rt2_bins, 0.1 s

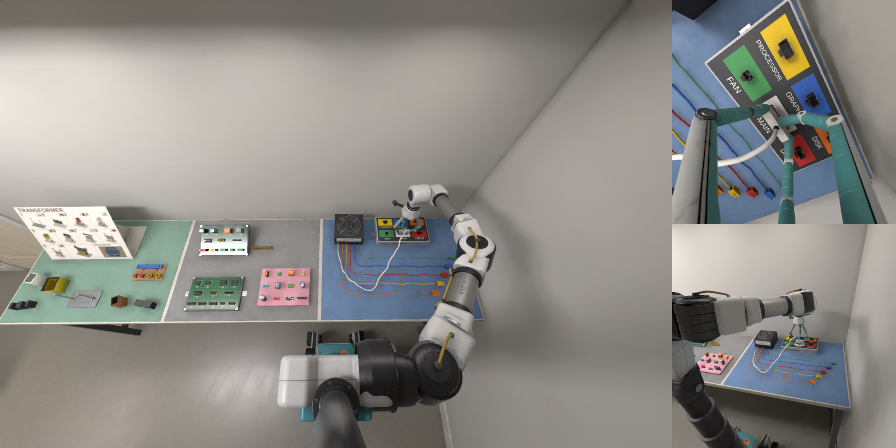R 649 -355 77, -1 0 -100, 49 -87 0, 34, tips 0 -30 197, -4 -2 189, -26 25 199. Base. Camera 42 -8 1199, 49 0 -87, -1 -100 0

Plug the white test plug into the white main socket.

0 128 128 128 128 128 128 228 128 128 128 128 128 128 129 129 127 128 128 128
